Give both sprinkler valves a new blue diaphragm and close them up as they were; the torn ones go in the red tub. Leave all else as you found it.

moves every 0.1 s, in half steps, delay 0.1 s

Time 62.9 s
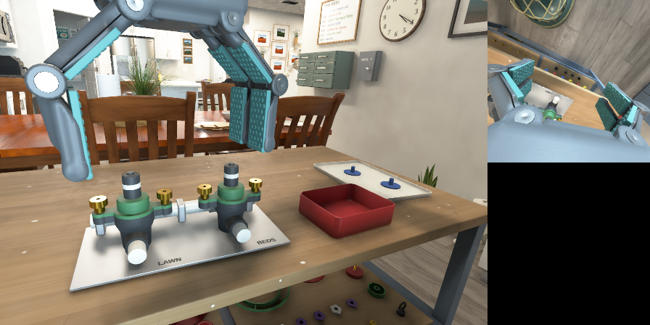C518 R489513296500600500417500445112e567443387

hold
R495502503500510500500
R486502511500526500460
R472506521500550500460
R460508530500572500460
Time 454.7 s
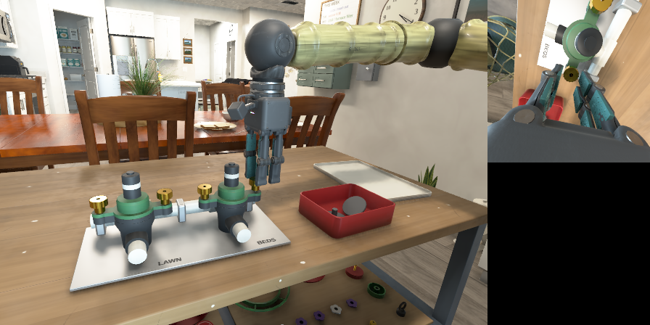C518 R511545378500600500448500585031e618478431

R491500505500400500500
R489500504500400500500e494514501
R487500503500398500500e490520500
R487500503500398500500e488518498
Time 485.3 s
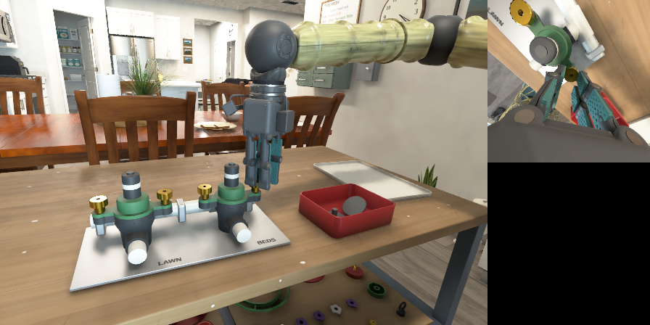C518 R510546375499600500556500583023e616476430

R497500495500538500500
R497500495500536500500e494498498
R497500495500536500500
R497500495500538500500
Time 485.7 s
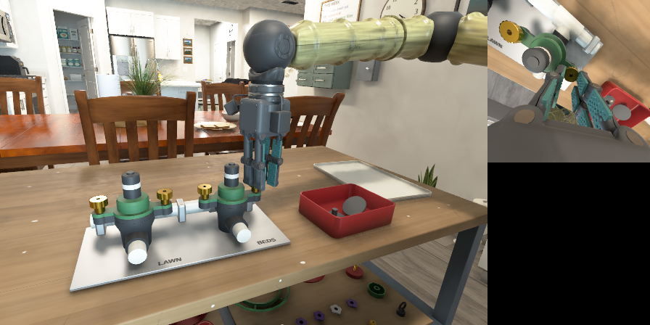C518 R510546374500600500577500564023e615474429

R495500496500538500500
R500500500500500500500
hold
hold
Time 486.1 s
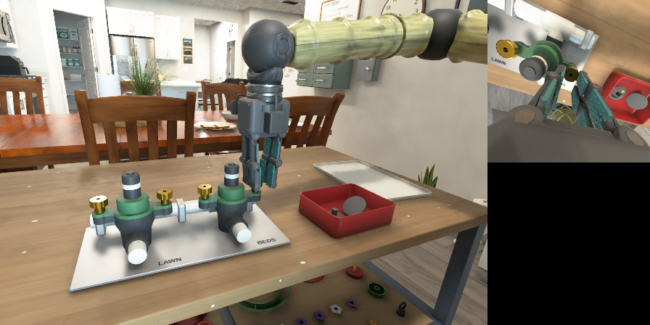C518 R509546373500600500587500549023e615473429

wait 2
R498500499500500500500
R498498499500510500500
R497498497500520500500
R497498497500516500500
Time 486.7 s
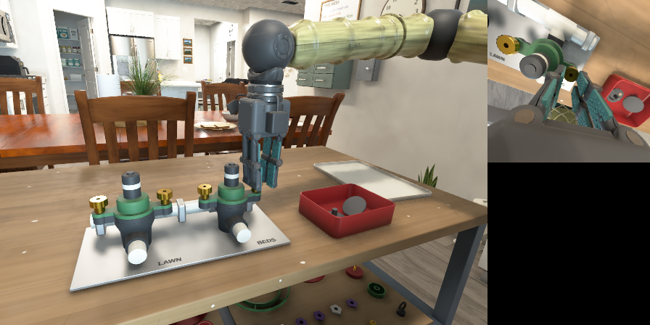C518 R509546373500600500587500550023e615473429

R500498497500508500500
hold
hold
R500498497500502500510
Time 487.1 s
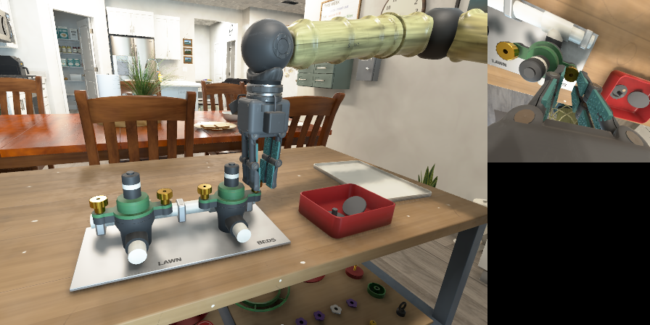C518 R509546373500600500590500544023e614472429

R500498497500502500508
hold
hold
R500498500
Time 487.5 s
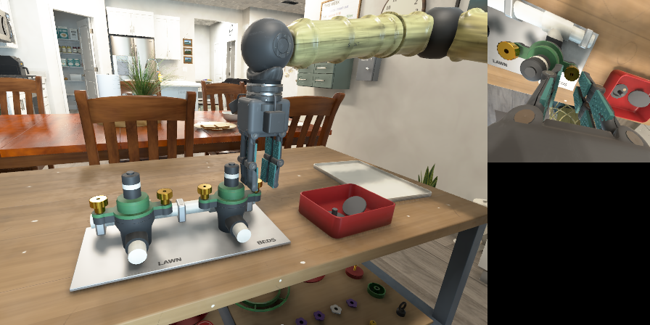C518 R509546373500600500590500543031e614472429

R500480500
R500458500e504484498
R500430500e507470495
R501410498500500500540e506460492
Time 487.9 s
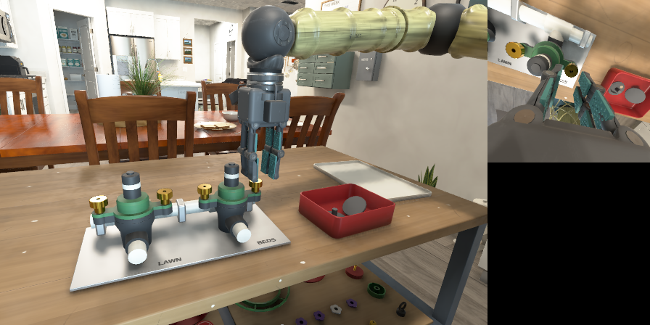C518 R509540373500600500590500543031e615470429

R504400485500500500540
R514402467501500498540
R524418442500500497540
R530436424498500499538e495458483
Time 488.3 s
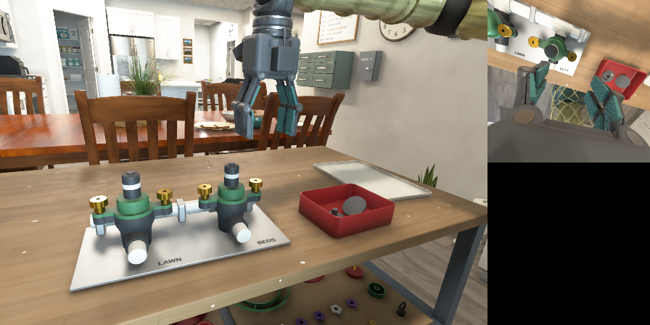C518 R511519368500600501590500543082e616460426

R531452417e491466485
R531462420e488466483
R526474436e489474486
R516484459e492486491
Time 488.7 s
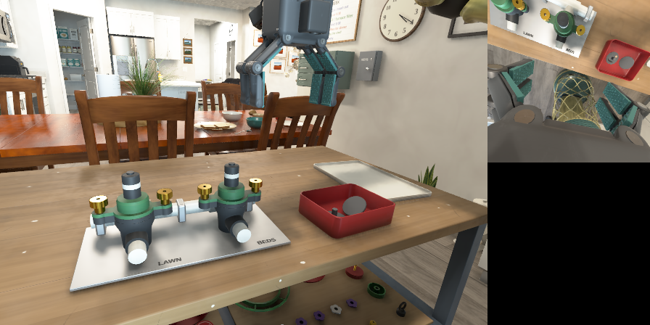C518 R518509351500600500590500543112e615451423

R508492481e495496496
hold
hold
hold
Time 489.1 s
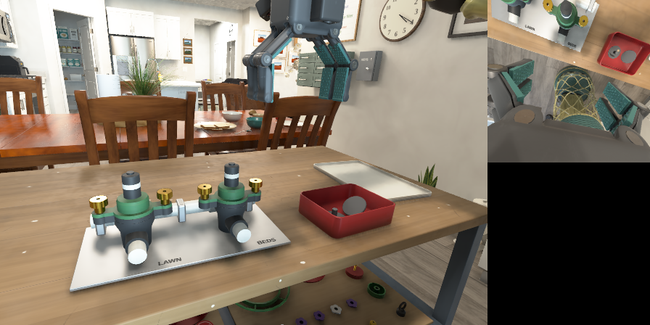C518 R519507348500600500590500543112e614449421

hold
hold
hold
hold
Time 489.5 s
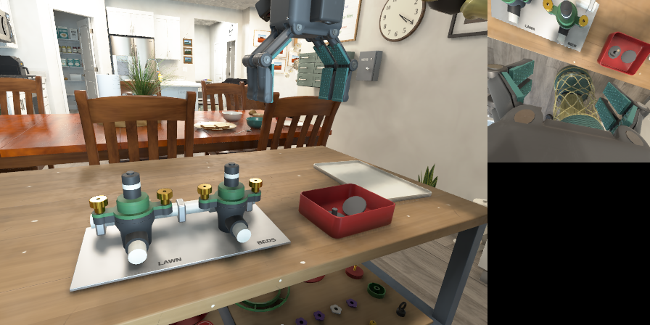C518 R519507348500600500590500543112e614449421

hold
hold
hold
hold
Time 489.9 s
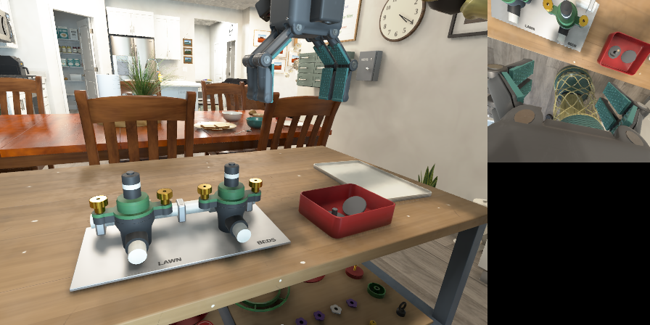C518 R519507348500600500590500543112e614449421

done
